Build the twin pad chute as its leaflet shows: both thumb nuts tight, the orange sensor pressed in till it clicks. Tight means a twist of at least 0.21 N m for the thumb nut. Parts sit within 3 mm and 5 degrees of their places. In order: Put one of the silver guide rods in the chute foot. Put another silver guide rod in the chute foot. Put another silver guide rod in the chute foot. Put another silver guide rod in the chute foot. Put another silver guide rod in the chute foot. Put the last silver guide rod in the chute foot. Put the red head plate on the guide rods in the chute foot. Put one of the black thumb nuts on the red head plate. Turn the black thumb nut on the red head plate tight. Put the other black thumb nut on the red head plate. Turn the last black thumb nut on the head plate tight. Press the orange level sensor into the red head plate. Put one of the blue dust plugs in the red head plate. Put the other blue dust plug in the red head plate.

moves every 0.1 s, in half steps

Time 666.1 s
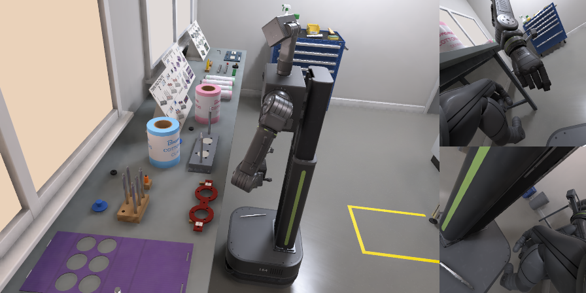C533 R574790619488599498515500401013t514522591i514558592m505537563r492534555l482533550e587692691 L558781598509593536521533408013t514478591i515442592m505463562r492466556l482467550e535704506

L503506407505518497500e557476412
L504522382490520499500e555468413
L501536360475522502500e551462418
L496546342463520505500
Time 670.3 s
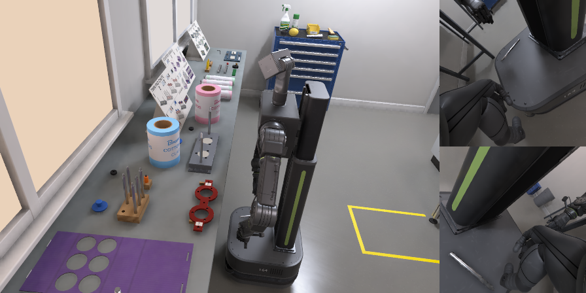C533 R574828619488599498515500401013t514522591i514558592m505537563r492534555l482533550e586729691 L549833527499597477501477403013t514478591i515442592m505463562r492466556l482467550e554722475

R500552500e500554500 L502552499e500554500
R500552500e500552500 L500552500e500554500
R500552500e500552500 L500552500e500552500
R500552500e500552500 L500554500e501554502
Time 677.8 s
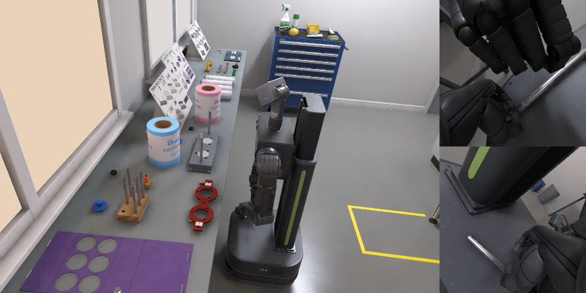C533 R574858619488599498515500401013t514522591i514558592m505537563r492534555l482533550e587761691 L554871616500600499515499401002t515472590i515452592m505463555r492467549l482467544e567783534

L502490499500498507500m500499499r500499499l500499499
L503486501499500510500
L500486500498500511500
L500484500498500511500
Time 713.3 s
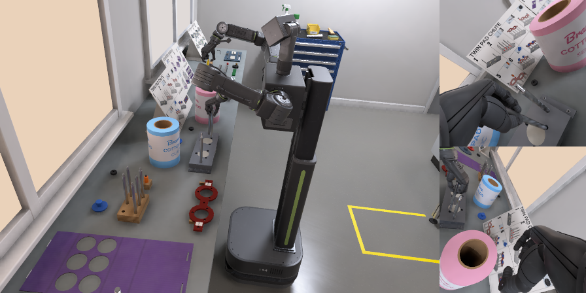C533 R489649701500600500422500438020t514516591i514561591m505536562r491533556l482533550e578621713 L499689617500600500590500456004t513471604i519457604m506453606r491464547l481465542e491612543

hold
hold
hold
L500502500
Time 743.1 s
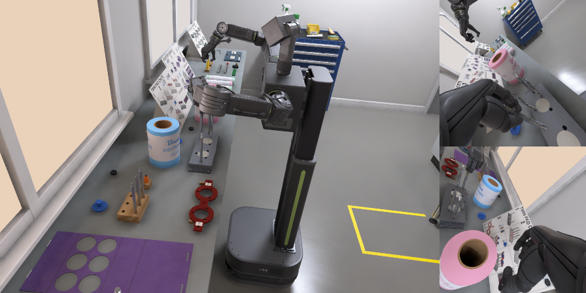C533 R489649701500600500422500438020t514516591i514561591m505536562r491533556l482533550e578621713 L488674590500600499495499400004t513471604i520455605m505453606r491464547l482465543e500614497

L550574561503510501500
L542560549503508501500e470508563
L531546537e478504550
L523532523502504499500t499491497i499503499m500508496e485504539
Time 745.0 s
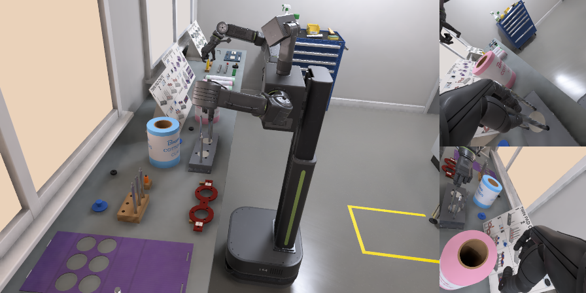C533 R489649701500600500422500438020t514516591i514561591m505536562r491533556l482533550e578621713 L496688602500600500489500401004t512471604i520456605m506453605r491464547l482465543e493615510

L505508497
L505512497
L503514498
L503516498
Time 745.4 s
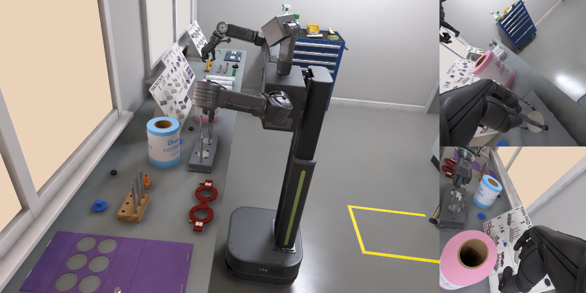C533 R489649701500600500422500438020t514516591i514561591m505536562r491533556l482533550e578621713 L497690602500600500489500401004t512471604i520456605m506453605r491464547l482465543e493616511

L503516498
L503514498
L502510499
hold
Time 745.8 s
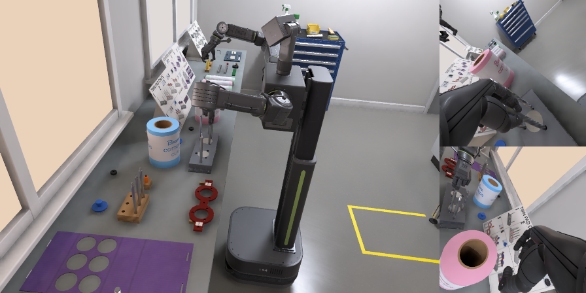C533 R489649701500600500422500438020t514516591i514561591m505536562r491533556l482533550e578621713 L497692602500600500489500401004t512471604i520456604m506453605r491464547l482465543e492617512

L501506497t501490497i499500500
hold
hold
L501500497
L502496496
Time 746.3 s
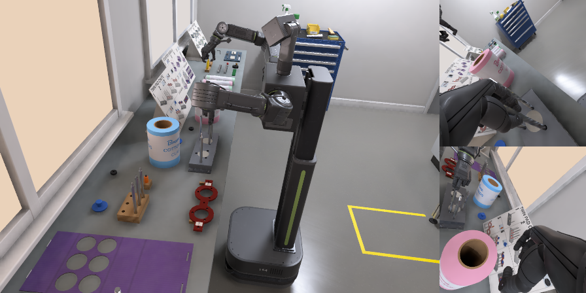C533 R489649701500600500422500438020t514516591i514561591m505536562r491533556l482533550e578621713 L497693602500600500489500401005t512471604i520455605m506453604r491464547l482465543e492617512

L502488496
L502480496
L502476499
L503480498
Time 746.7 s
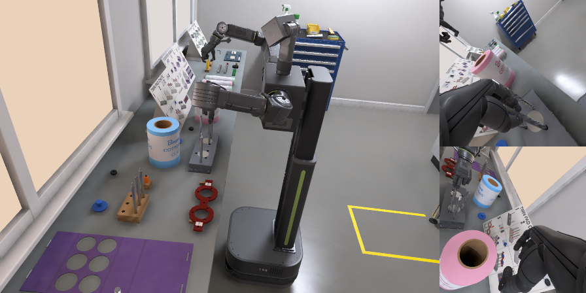C533 R489649701500600500422500438020t514516591i514561591m505536562r491533556l482533550e578621713 L497690602500600500489500401005t513471604i520455605m506453604r491464547l482465543e493616511

hold
hold
Li500503499
hold
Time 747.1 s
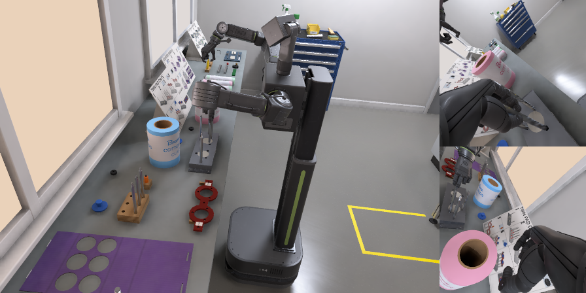C533 R489649701500600500422500438020t514516591i514561591m505536562r491533556l482533550e578621713 L497689602500600500489500401005t513471604i520455605m506453604r491464547l482465543e493616510

hold
hold
hold
L503502498
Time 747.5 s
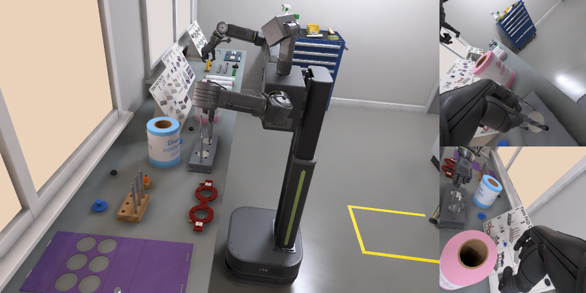C533 R489649701500600500422500438020t514516591i514561591m505536562r491533556l482533550e578621713 L497689602500600500489500401004t513471604i520455605m506453604r491464547l482465543e493616510

L506504498
L506510498
L503512498
L503514498e497502509
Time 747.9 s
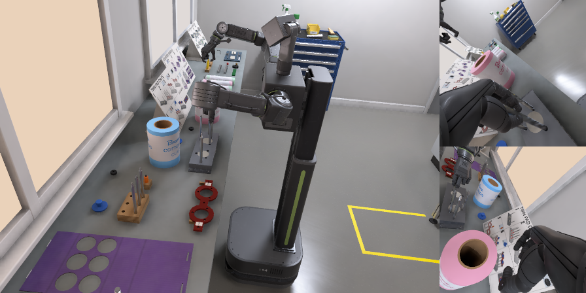C533 R489649701500600500422500438020t514516591i514561591m505536562r491533556l482533550e578621713 L497691602500600500489500401004t513471604i520455605m506453604r491464547l482465543e493616511

L503514498
L503512498
L502510499
hold
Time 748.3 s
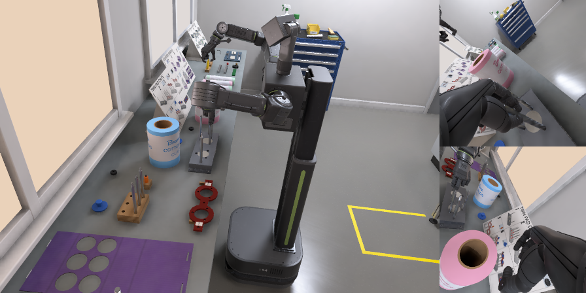C533 R489649701500600500422500438020t514516591i514561591m505536562r491533556l482533550e578621713 L497693602500600500489500401004t513471604i520455605m506453604r491464547l482465543e492617512

hold
hold
hold
L501508494
L500518493
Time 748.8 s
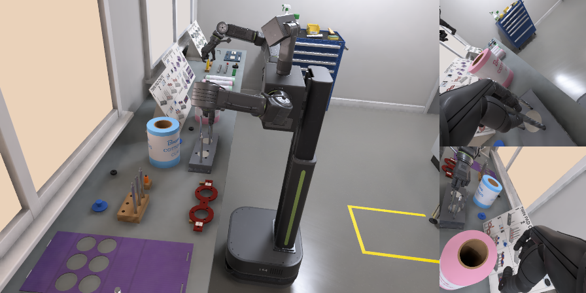C533 R489649701500600500422500438020t514516591i514561591m505536562r491533556l482533550e578621713 L497694602500600500489500401004t513471604i520455605m506453604r491464547l482465543e492617512

L500524493
L499524496t500492498i499501500m499506498
L501516497t500497499i500501500m500502499
L503508498t500501500i500499500m500499500
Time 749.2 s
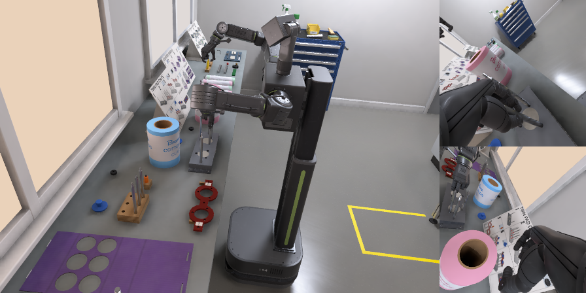C533 R489649701500600500422500438020t514516591i514561591m505536562r491533556l482533550e578621713 L497698601500600500489500401005t513471605i520455605m505453605r491464547l482465543e492620512

L503502498
Lt500502500i500498500m500498500
Lt500502500i500497500m500498500
Lt500505500i500492500m500494500r500501501l500500501
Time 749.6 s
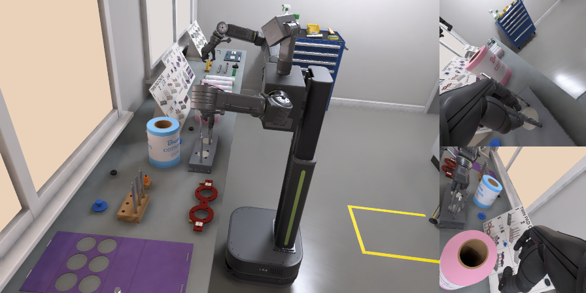C533 R489649701500600500422500438020t514516591i514561591m505536562r491533556l482533550e578621713 L497698601500600500489500401009t513474605i520453605m506451605r491464547l482465543e491620512

Lt500505500i500490500m500493500l500501503
Lr500502505
Lr500501504l501501505
Lm500498500
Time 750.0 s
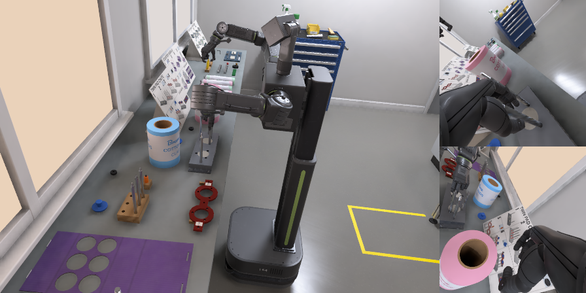C533 R489649701500600500422500438020t514516591i514561591m505536562r491533556l482533550e578621713 L497698601500600500489500401022t513478605i520444605m506444605r492466551l482467546e491620512

Lr500500502l501501503
Lr500500502l500500501
Ll500500501
Lr500500502l500500501
hold
Lr500500502
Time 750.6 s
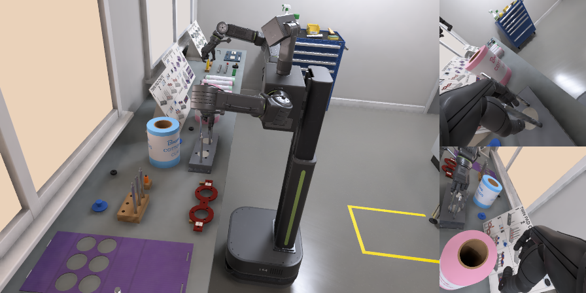C533 R489649701500600500422500438020t514516591i514561591m505536562r491533556l482533550e578621713 L497698601500600500489500401023t513479605i520443605m506443605r492466555l482467550e491620512

hold
hold
L502488499
L502476499
L503452498
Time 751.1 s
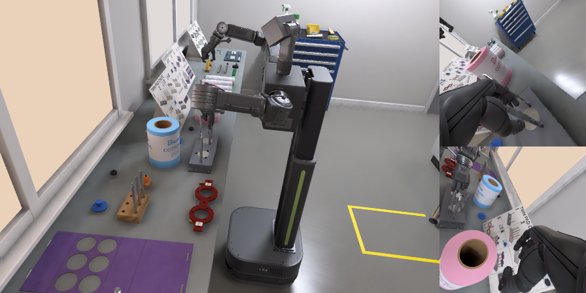C533 R489649701500600500422500438020t514516591i514561591m505536562r491533556l482533550e578621713 L497696601500600500489500401023t513479605i520443605m506443605r492466556l482467550e492619512

L503432498e514470481
L501412494e519462478
L498406489500498500500e523462473
L488424472500492500500e527472458
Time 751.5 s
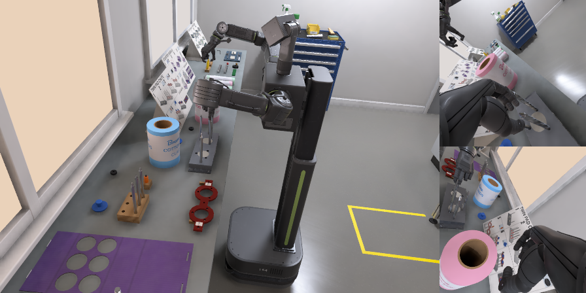C533 R489649701500600500422500438020t514516591i514561591m505536562r491533556l482533550e578621713 L496682600500600500490500401023t513479605i520443605m506443605r492466556l482467550e495613508

L479448449500486500500e531486441
L464474421500476500500e539500421
L452488398500470500500e550512405
L441498378500464500500e561520397
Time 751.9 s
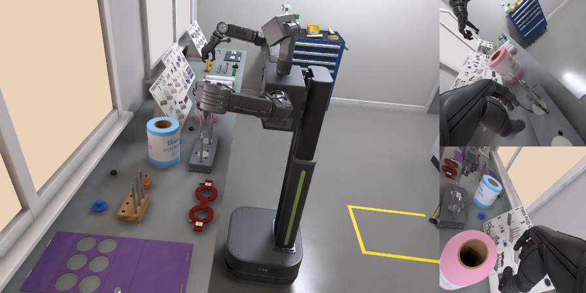C533 R489649701500600500422500438020t514516591i514561591m505536562r491533556l482533550e578621713 L489677587500600501504501400023t513479605i520443605m506443605r492466556l482467550e501612496

L435500368500460500500e570528396
L432500360499458498500e576532402
L432500358499456498500e579536412
L432500358497456499500e578536422
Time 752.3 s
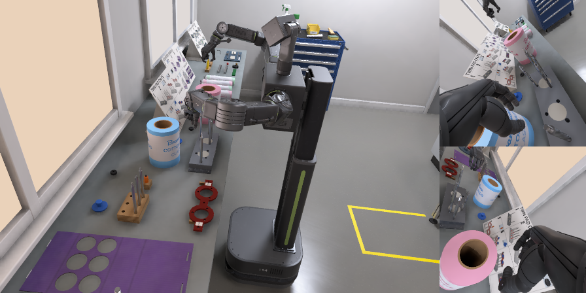C533 R489649701500600500422500438020t514516591i514561591m505536562r491533556l482533550e578621713 L477677564500600501528501404023t513479605i520443605m506443605r492466556l482467550e514617478

L431500359498456501500
L431502359498458501500
L430502357498456501500
L430502357497456499500
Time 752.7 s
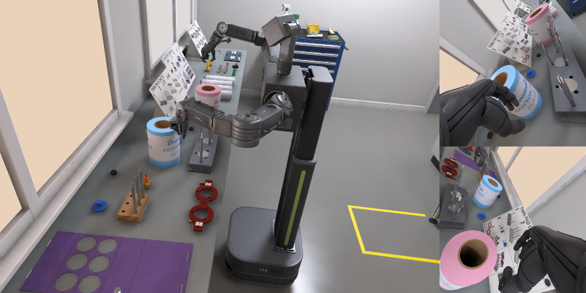C533 R489649701500600500422500438020t514516591i514561591m505536562r491533556l482533550e578621713 L465677540500600501552501414023t513479605i520443605m506443605r492466556l482467550e526625467

L430500357497456499500
L431500359497456499500
L431500359498456501500
L431502359498456501500
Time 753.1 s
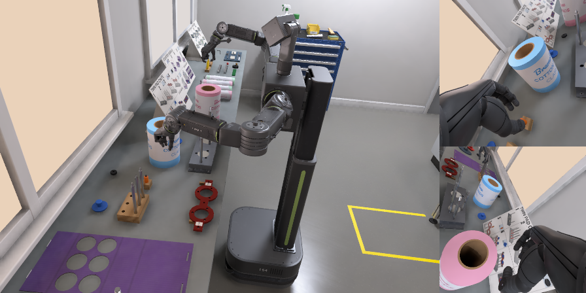C533 R489649701500600500422500438020t514516591i514561591m505536562r491533556l482533550e578621713 L453677517501600501572501430023t513479605i520443605m506443605r492466556l482467550e533629463

L430500357498456501500
L430500357497456499500
L431500359497458502500e484492508
L435500365497458502500
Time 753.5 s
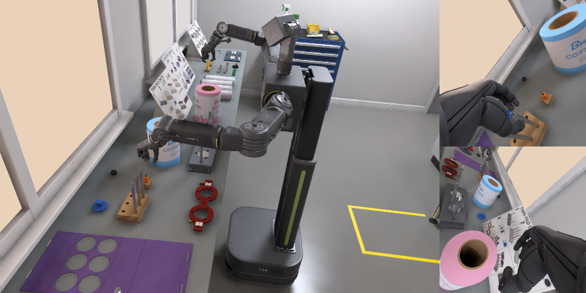C533 R489649701500600500422500438020t514516591i514561591m505536562r491533556l482533550e578621713 L441678493501600502587500450023t513479605i520443605m506443605r492466556l482467550e532630463

L439500375497462502500
L448498393497466502500
L457498413497472502500
L469498439497480502500
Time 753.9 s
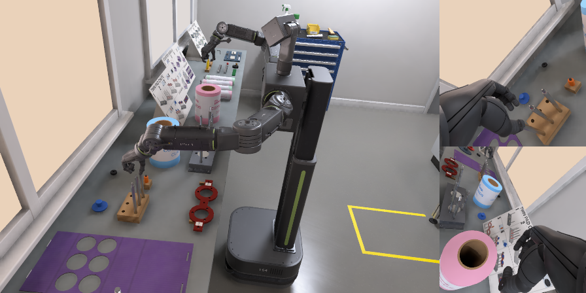C533 R489649701500600500422500438020t514516591i514561591m505536562r491533556l482533550e578621713 L432677475500600501595500468023t513479605i520443605m506443605r492466556l482467550e528629466

L480500458498486501500
hold
L496498491
hold
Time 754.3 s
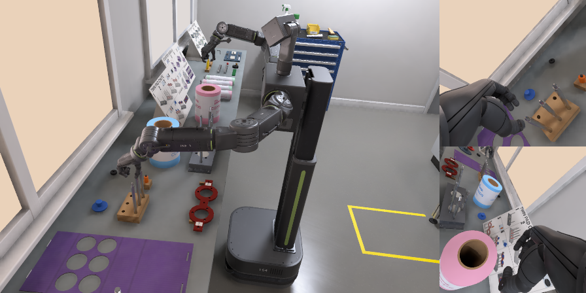C533 R489649701500600500422500438020t514516591i514561591m505536562r491533556l482533550e578621713 L430678471500600501596500472023t513479605i520443605m506443605r492466556l482467550e525629467

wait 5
L501500502
hold
hold
L503498501
hold
hold
L503506501
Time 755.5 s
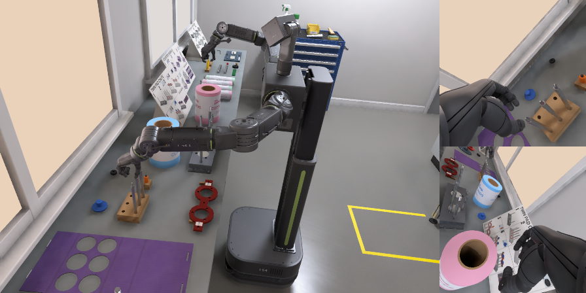C533 R489649701500600500422500438020t514516591i514561591m505536562r491533556l482533550e578621713 L429678472500600501596500472023t513479605i520443605m506443605r492466556l482467550e525629467

L503516501
L504532499
L503546498
L502558499
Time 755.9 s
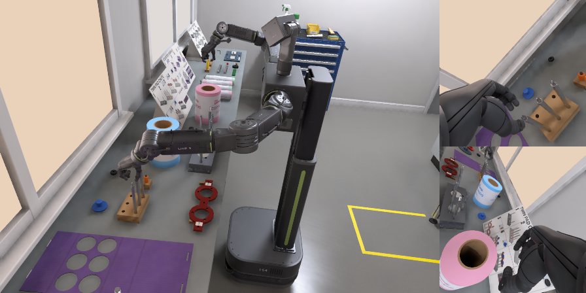C533 R489649701500600500422500438020t514516591i514561591m505536562r491533556l482533550e578621713 L429682472500600501596500472023t513479605i520443605m506443605r492466556l482467550e525630467

L502562499e489514505
L503562501e489514505
L503560501e487514506
L503548501
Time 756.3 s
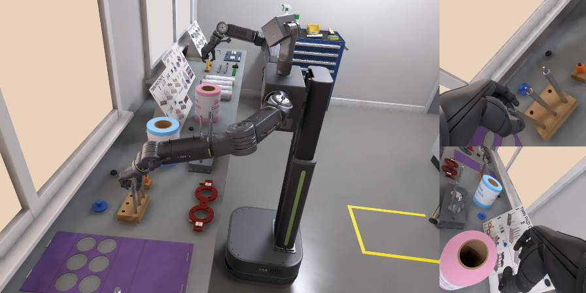C533 R489649701500600500422500438020t514516591i514561591m505536562r491533556l482533550e578621713 L429693471500600501596500472023t513479605i520443605m506443605r492466556l482467550e523633468

L503532501
L502518499
hold
hold
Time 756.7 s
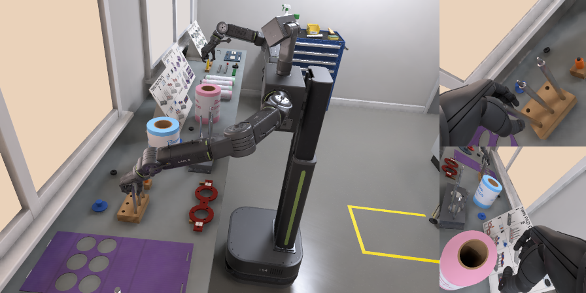C533 R489649701500600500422500438020t514516591i514561591m505536562r491533556l482533550e578621713 L429698471500600501596500472023t513479605i520443605m506443605r492466556l482467550e523634468

L503498501t500496500i500502500m499502500
Lt500494500i500504500m499504500
Li500504500
Lt500495500i500505500m500504500
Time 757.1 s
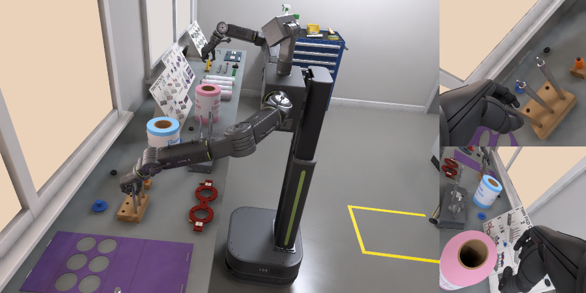C533 R489649701500600500422500438020t514516591i514561591m505536562r491533556l482533550e578621713 L429698471500600501596500472015t513474605i520447605m505446605r492466556l482467550e523634468

Lt500495500i500505500m500504500
Lt500495500i500505500m500504500
Lt500495500i500505500m500504500
Li499505500m500504500
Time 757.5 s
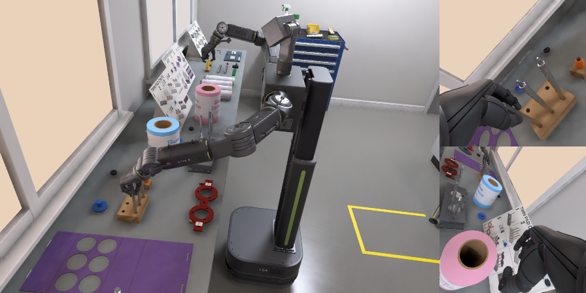C533 R489649701500600500422500438020t514516591i514561591m505536562r491533556l482533550e578621713 L429698471500600501596500472006t513470605i521452606m505450605r492466556l482467550e523634468

Lt500497499i499501500m501500500
Lt500492497i499502499m500502499r500500499l500500499
Lt501487495i499504498m500503498r500500497l501500498
Lm500505498
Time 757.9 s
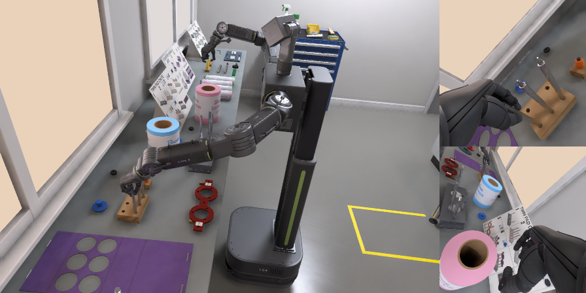C533 R489649701500600500422500438020t514516591i514561591m505536562r491533556l482533550e578621713 L429698471500600501596500472004t513468604i520452606m505450605r492466554l482467549e523634468

Li499506498m500506498l501500498
Lt501490497r500500498l501500498
Lr500500498
Lm499506497r500500498l500500498
hold
Lr500500498l500500498
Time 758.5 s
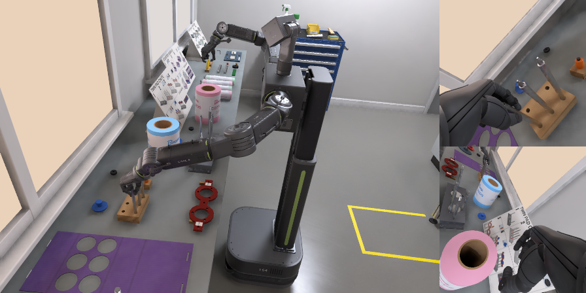C533 R489649701500600500422500438020t514516591i514561591m505536562r491533556l482533550e578621713 L429698471500600501596500472004t513468605i520453605m505451605r492466551l482467546e523634468

hold
L503494501
L503488501r500499498l500499499
L503474501
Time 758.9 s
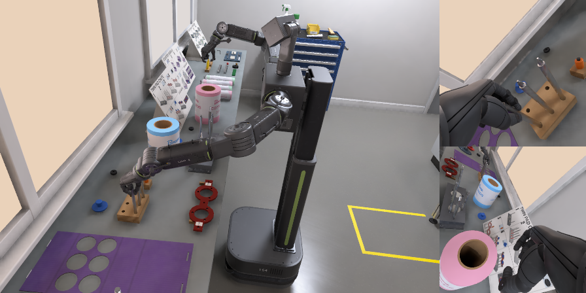C533 R489649701500600500422500438020t514516591i514561591m505536562r491533556l482533550e578621713 L429697471500600501596500472004t513468605i520453605m505451605r492466549l482467544e523634468

L503454501
L503432501
L503412501
L502390499r500499499l500499499
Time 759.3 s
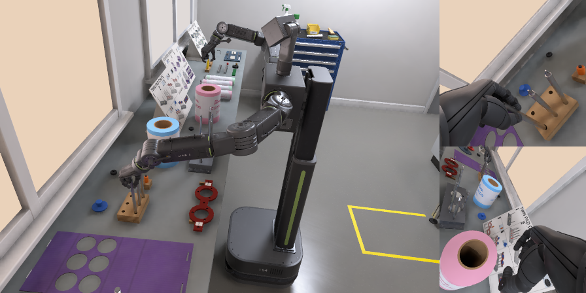C533 R489649701500600500422500438020t514516591i514561591m505536562r491533556l482533550e578621713 L430688471500600501596500472003t513468605i520453605m505451605r492466548l482466544e525632467

L502370499e502458503
L503356501
L505348504499502498500
L511352517499506498500
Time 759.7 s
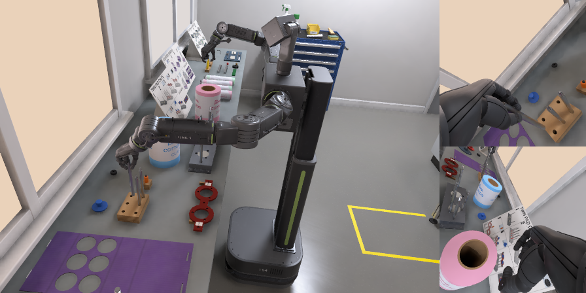C533 R489649701500600500422500438020t514516591i514561591m505536562r491533556l482533550e578621713 L430665471500600501596501472003t513468605i520453605m505451605r492465547l482465543e525625468

L518368531500512500500
L531394554500522500500
L544424574500532500500e515476497
L557452597500540500500e522488490
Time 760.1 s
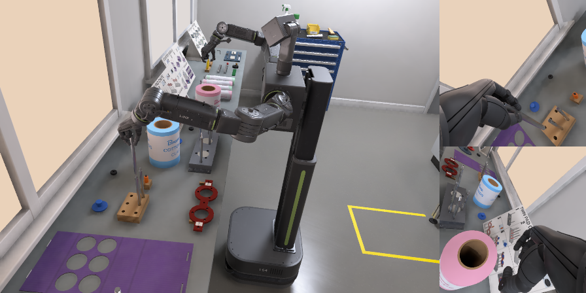C533 R489649701500600500422500438020t514516591i514561591m505536562r491533556l482533550e578621713 L434646479500600500592500462003t513468605i520453605m505451605r492465547l482465543e527620468

L566474615500548500500e527498487
L575490628500554500500e523504487
L578496636502556499500
L580498639502558499500
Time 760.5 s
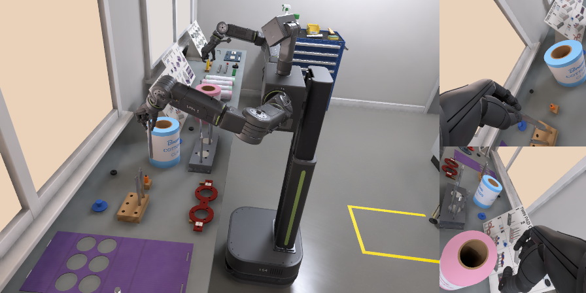C533 R489649701500600500422500438020t514516591i514561591m505536562r491533556l482533550e578621713 L445642499499600500577500437003t513468605i520453605m505451605r492465547l482465543e531620466

L581498641502558499500
L583500640501560497500
L582500638501558497500e482486512
L580500639503558498500e476478518
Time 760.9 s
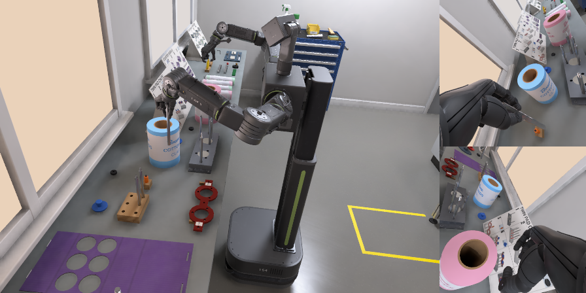C533 R489649701500600500422500438020t514516591i514561591m505536562r491533556l482533550e578621713 L459642523499600499552500414003t513468605i520453605m505451605r492465547l482465543e531619466

L580500639503558498500e469470525
L580500639503560498500
L583500640502560499500
L583502640502558499500
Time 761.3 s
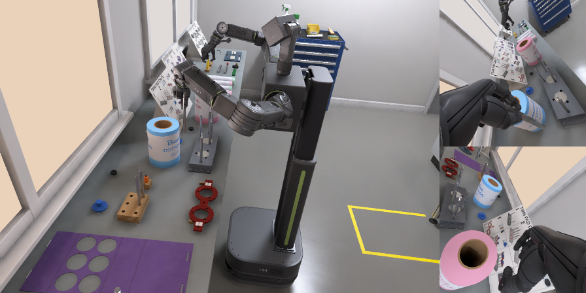C533 R489649701500600500422500438020t514516591i514561591m505536562r491533556l482533550e578621713 L472642546499600499520499402003t513468605i520453605m505451605r492465547l482465543e525614471

L582504638502558499500e440464559
L579516635503556498500e436466566
L576534630503554498500e433474573
L570562617503548498500
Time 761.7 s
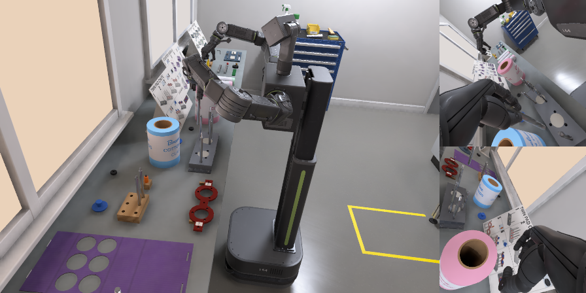C533 R489649701500600500422500438020t514516591i514561591m505536562r491533556l482533550e578621713 L485645569499600499487499401003t513468605i520453605m505451605r492465547l482465543e514608482

L561590599502542499500
L547614575502532499500e439526557
L534632552502524499500e446540545
L523634531504514499500e457548533
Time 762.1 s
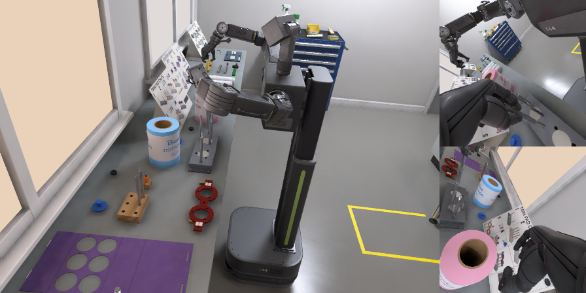C533 R489649701500600500422500438020t514516591i514561591m505536562r491533556l482533550e578621713 L493662584500600499467499406003t513468605i520453605m504451605r492465547l482465543e504611492

L514626514e467550522
L509608506e476546514
L506590501e480540513
L504568499e487528509
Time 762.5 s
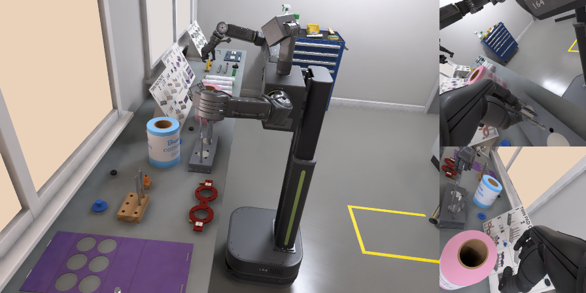C533 R489649701500600500422500438020t514516591i514561591m505536562r491533556l482533550e578621713 L495682586500600500464500407003t513468605i520453605m504451605r492465547l482465543e499619495

L503546498500500500500
L503526498
hold
hold
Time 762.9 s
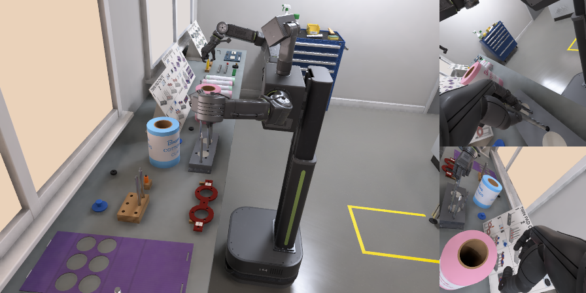C533 R489649701500600500422500438020t514516591i514561591m505536562r491533556l482533550e578621713 L495688586500600500464500407003t513468605i520453605m504451605r492465547l482465543e498621496

hold
hold
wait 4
Lt500490497r499499500
L502498496
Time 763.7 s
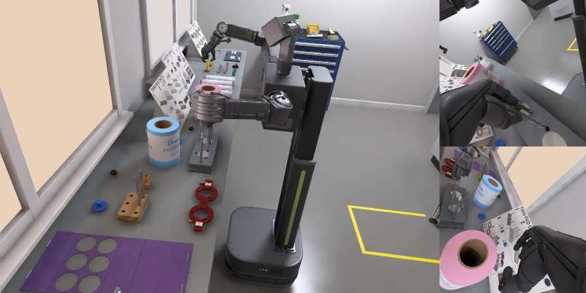C533 R489649701500600500422500438020t514516591i514561591m505536562r491533556l482533550e578621713 L495688586500600500464500407003t513468605i520453605m504451605r492464547l482465543e498621496

hold
hold
hold
L501498494
